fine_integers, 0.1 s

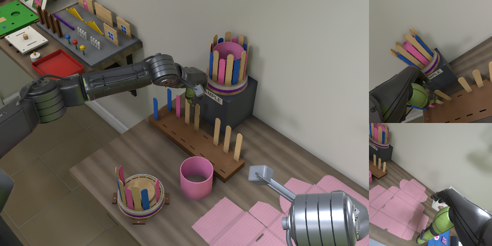R 453 -319 398, 0 0 -100, 100 0 0, 96, tips 15 -12 123, 21 106 124, 4 106 125, -13 107 122, -28 104 102. L 719 212 163, 10 2 -99, -99 -9 -10, 8, tips 15 -31 124, 15 -64 125, 7 -43 74, -10 -40 66, -21 -39 59. Base. Camera 72 -393 1015, 48 49 -73, 71 -70 0
45309,-31946,39818,-22198,-22185,24,9600,1495,-1205,12306,2111,10565,12424,395,10632,12532,-1254,10668,12163,-2815,10435,10223,71862,21241,16328,-22570,20657,-979,788,1503,-3056,12430,1526,-6360,12543,662,-4327,7368,-964,-4031,6593,-2147,-3936,5938,0,0,0

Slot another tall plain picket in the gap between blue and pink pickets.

45295,-31895,39860,-22192,-22190,18,9600,1492,-1200,12307,2112,10562,12425,393,10631,12533,-1256,10666,12164,-2816,10434,10224,71975,21282,15923,-22564,20547,-958,772,1468,-2994,12419,1513,-6337,12539,655,-4326,7299,-966,-4036,6580,-2105,-3916,5931,-1,8,-1
